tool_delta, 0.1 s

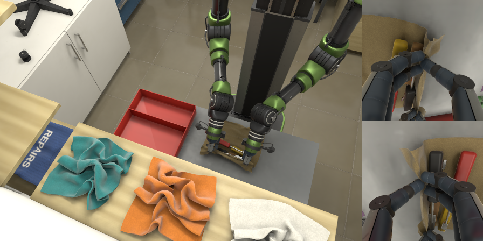R 55 1122 470, -4 98 -19, 38 19 91, 0, tips 0 -6 143, 12 6 144, -12 7 145. L 194 1121 412, -11 98 -17, -37 -19 -91, 0, tips 0 6 144, 12 -6 145, -12 -6 145. Base. Camera 1183, -7 88 48, 100 8 0

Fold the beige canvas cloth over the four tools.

R500509495505500500500t500503499i500498499m500498499 L500490496496500500500t500495498i500503498m500504498 B500500500
